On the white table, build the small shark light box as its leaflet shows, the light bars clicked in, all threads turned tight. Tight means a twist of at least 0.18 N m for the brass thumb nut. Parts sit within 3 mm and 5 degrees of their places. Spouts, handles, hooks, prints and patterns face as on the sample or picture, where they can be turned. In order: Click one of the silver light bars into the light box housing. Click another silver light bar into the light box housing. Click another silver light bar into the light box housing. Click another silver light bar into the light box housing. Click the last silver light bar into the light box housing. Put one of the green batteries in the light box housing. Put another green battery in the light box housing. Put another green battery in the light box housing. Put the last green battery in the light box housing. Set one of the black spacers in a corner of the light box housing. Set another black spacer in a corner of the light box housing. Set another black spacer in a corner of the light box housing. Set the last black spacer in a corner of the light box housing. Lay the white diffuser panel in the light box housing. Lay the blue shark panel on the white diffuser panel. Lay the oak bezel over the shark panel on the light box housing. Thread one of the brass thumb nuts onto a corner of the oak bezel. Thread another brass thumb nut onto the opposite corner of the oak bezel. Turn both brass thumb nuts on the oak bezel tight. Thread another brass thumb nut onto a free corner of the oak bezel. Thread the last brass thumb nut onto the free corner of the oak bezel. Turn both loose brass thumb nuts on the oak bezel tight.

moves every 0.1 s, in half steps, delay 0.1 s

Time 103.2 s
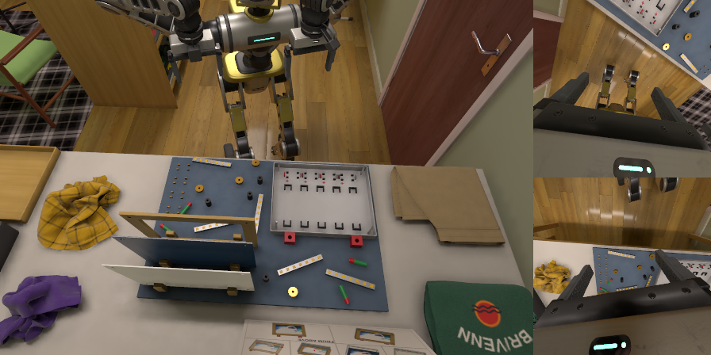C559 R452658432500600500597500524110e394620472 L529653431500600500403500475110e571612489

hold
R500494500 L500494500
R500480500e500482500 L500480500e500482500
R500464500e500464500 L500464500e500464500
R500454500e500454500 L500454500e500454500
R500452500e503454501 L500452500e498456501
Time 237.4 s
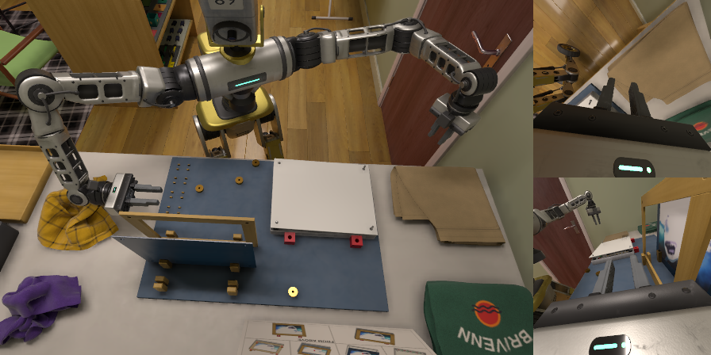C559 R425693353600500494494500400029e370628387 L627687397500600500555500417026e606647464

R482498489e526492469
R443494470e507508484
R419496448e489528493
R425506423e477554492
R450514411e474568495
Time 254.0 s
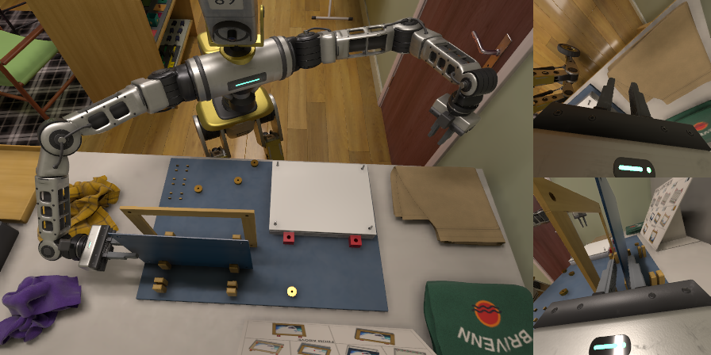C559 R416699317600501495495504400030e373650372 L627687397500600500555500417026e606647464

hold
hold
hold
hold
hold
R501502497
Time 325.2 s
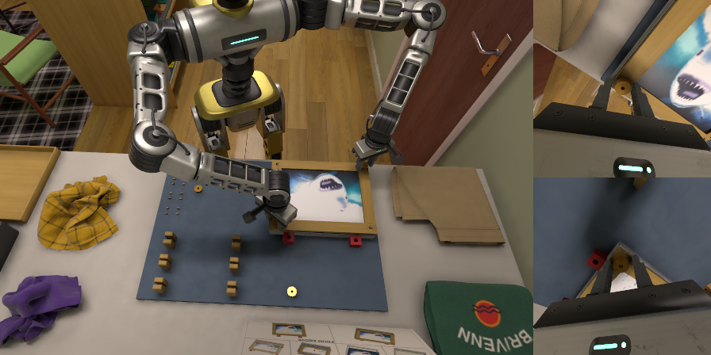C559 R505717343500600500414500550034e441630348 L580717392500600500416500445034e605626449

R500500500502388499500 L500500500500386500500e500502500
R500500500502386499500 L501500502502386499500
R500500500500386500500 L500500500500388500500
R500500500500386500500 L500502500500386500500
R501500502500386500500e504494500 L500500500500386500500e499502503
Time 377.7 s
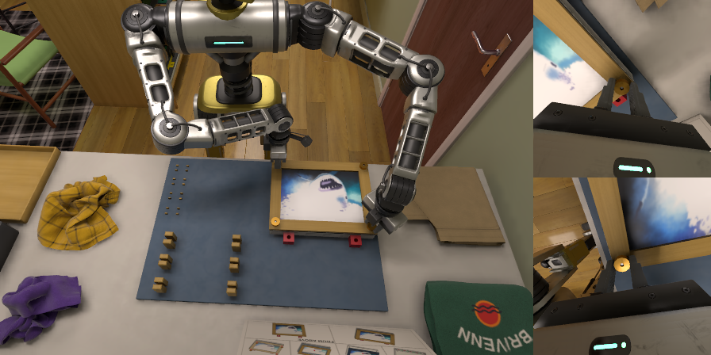C559 R509717396500600500497500400025e441650373 L577716339500600500553500415025e595634403

hold
R500500500500504500510 L498500501500502500510
R500500500500502500509 L498500501500502500509
R500500500500502500500
L502500499
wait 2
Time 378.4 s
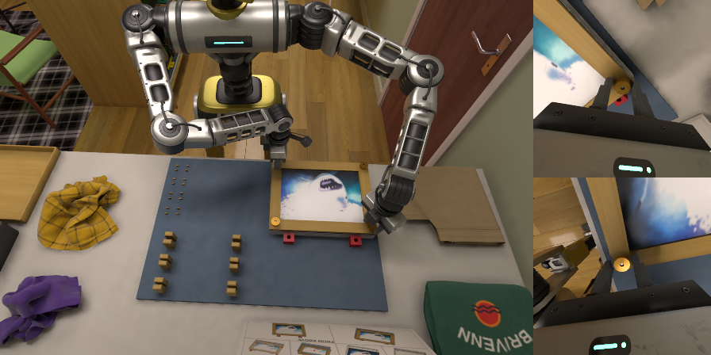C559 R509717396500600500496500400034e441650373 L577716339500600500552500415034e595634403

hold
R500474500 L500474500
R497446502500500500539 L503446501500500500539
R484422505 L516420504
R467412507500500500540 L532412511500500500519
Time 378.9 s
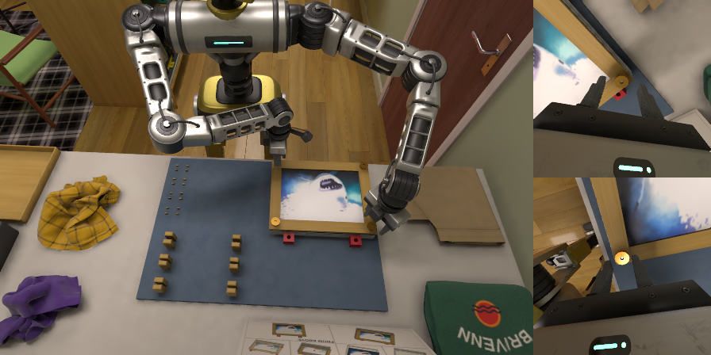C559 R508709396500600500495500400050e441648372 L578709339500600500552500415070e596632404

R447418512500500500510 L551418516
R430430520 L567430524
R423436522 L577436525
R423442522 L577442525
R436454517 L562454519
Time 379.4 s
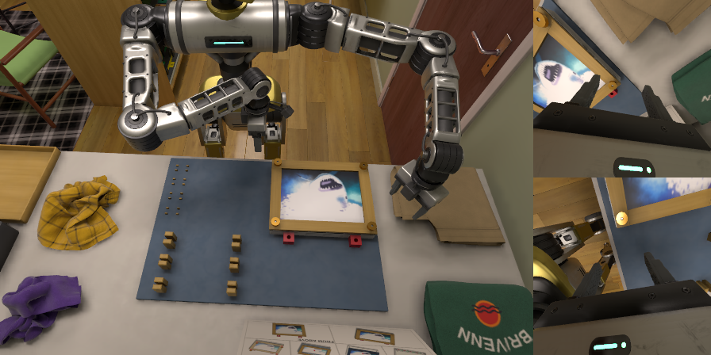C559 R492689400501600499495500400075e429638367 L594688344500600500552500415074e601626415

R453468511 L543468514
R476484507 L525484507
R492496502 L508496502502500499500
hold
hold
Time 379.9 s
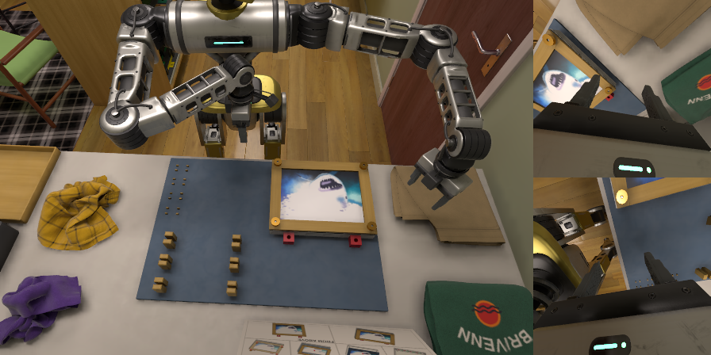C559 R483683403501600500495500400075e421634366 L602682347500600500552500415074e602624419

L500500500
hold
hold
hold
hold
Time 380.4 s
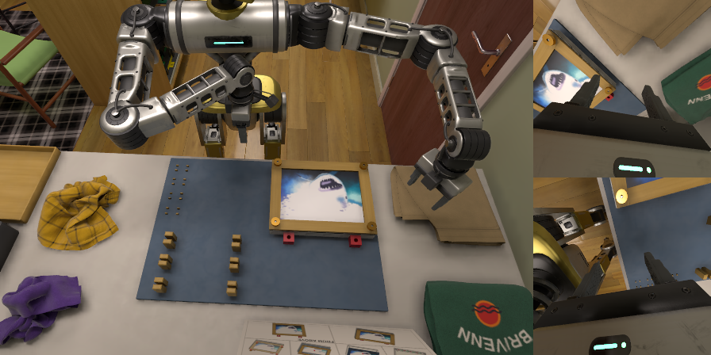C559 R483683402500600500495500400075e422634366 L602682347501600500552500415074e602624419

hold
hold
hold
hold
hold
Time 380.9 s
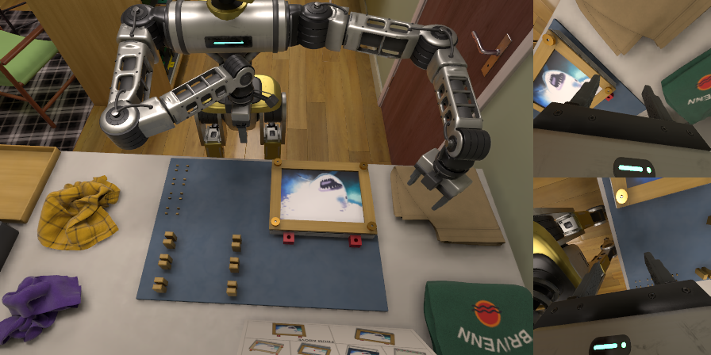C559 R483683402500600500495500400075e422634366 L602682347501600500552500415074e602624419

done
